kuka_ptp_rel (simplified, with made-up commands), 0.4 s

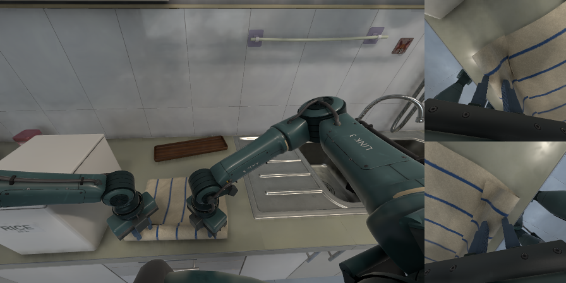R joints 89 27 -116 119 -104 68 -22, 328 -77 48, -1 -1 -100, -89 -46 1, 26. L joints 95 29 -122 111 83 -61 114, 380 106 48, 0 1 -100, 52 -86 0, 26. Torso joints 415. Base. Camera 112 -26 556, 75 -24 -61, -30 -95 0

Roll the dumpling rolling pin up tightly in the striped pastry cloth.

R: PTP_REL {A1 -0.17, A2 -0.36, A3 0.00, A4 0.47, A5 -0.36, A6 0.15, A7 0.92}
R: GRIP(25.9)
L: PTP_REL {A1 0.02, A2 0.33, A3 -0.15, A4 0.80, A5 -0.47, A6 0.02, A7 0.58}
